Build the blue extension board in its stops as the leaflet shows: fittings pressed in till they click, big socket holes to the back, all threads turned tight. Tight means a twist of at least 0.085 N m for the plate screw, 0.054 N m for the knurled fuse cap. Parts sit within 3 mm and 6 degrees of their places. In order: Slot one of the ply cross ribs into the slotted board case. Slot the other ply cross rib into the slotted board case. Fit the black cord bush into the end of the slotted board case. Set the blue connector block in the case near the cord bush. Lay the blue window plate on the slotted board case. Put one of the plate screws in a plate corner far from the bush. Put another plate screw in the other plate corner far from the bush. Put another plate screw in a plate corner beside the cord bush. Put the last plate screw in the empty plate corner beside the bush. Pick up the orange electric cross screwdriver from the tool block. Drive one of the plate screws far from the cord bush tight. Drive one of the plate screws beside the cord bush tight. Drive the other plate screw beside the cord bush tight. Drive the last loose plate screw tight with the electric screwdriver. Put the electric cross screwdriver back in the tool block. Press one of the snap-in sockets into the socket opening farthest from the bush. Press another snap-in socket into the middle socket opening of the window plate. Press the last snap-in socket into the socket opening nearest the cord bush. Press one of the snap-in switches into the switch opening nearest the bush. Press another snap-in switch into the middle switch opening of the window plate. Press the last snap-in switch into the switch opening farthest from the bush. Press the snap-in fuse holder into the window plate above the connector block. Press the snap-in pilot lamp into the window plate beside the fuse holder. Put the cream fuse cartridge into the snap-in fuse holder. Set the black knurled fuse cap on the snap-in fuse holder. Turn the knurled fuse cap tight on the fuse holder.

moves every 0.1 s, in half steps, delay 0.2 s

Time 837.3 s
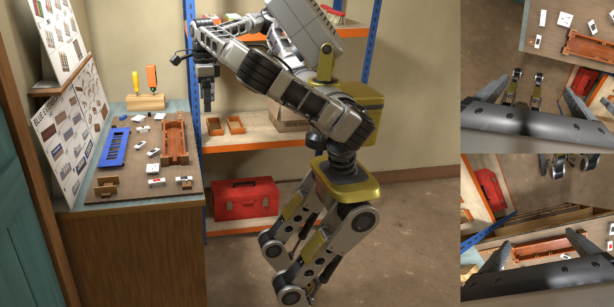C528 R477612586500600500515500401110e536549628 L478594512500600500484500599110e513551450

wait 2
R500502500e497494501 L500502500e499496497
Re497488503 Le497490495
Re495484503 Le495486494
Re492480504 Le494482494
Re492476504 Le494480494
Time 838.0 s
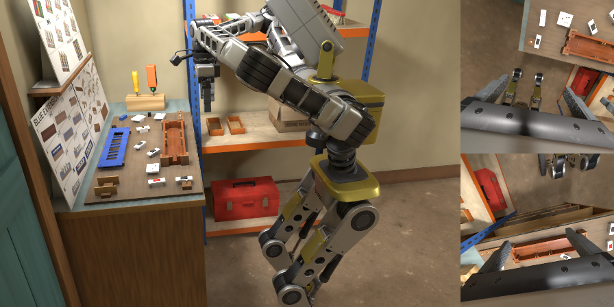C528 R477612586500600500515500401110e535548628 L478594512500600500485500599110e513550450

Re491472503 Le492478493
Re491470503 Le492476493
Re489470503 Le492474493
Re489470503 Le494476494
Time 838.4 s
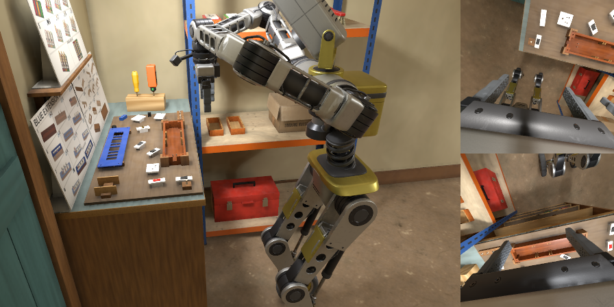C528 R477612586500600500515500401110e534543628 L478594512500600500485500599110e512546448

Re489472501 Le493478496
Re491474501 Le495480496
Re491480501 L500498500e495484496
R500498500e494484500 Le496486499
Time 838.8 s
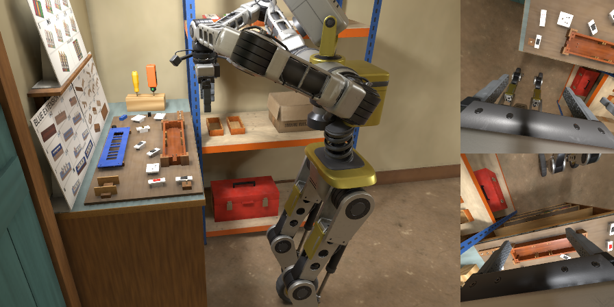C528 R477612585500600500515500401110e531536629 L478594512500600500485500599110e510541447

Re496488499
R500498500
hold
hold
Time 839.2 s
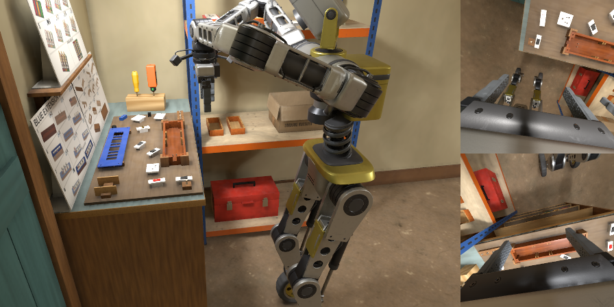C528 R477612586500600500515500401110e530532629 L478594512500600500485500599110e509538447

hold
R519508506494502492460 L510504482500496500460
R543520516488504484460 L519512458500494500460
R569534526482508476460 L531518434500490500460
R587542531479510468460 L540522418500488500460
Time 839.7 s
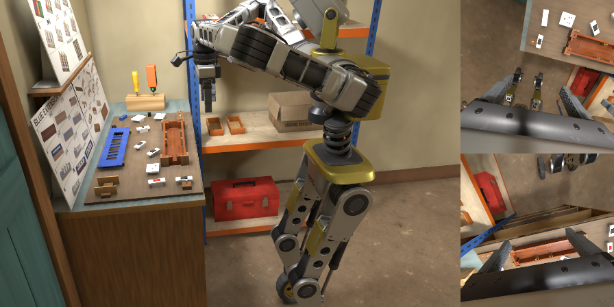C528 R480613587504600497514497401095e531533630 L480594509500600500483500598080e510538445

R597544530478510462500e551562539 L543526409500486500464
R603540532480508458500e543514516 L544528407500484500500
R604536535482508457500e533484502 L544526405501484498500
R604534537487508456500e520480498 L544526405499486497500
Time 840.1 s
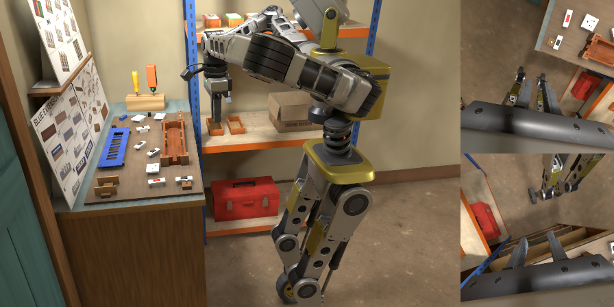C528 R499622593527594481504479402040e541547640 L488600491500600500473500596022e516539428

R606534535490506457500 L544526405498486499500
R607532533493504456500 L544528405498484499500e574522423
R606530529495504456500 L546526406500484500500e583526430
R607530527497502457500 L544526407500486500500
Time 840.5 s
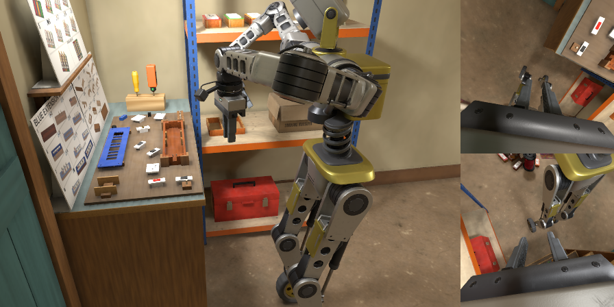C528 R522630600554579470491470405040e546544640 L498606471500600500463500593022e529543409

R607530521499500458500 L544526407498486499500
R606532516501498456500 L544528405499484497500
R605532512505498458500 L544528405499484497500
R606532508504496459500 L546528406500486500500
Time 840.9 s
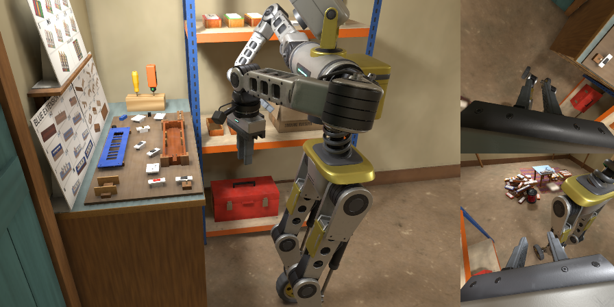C528 R545636606576557467480472406040e544547640 L508611451500600500453500588022e548551394

R606532502506496462500 L544526405500486500500
R604534497507496464500 L544526405498484499500
R601534492507494464500 L544528405498484499500
R600534487508492463500 L544528405498486499500
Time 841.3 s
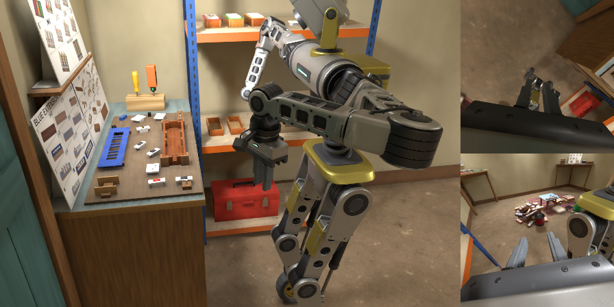C528 R568643607590532470475483405040e542558643 L518617430500600501443499582022e573564386

R600536483509492465500 L544526405498486499500e588552521
R597536478510492468500 L543526404498484499500e580552525
R596538475510490469500 L543526404500484500500
R592538472510490469500 L544528405498484499500
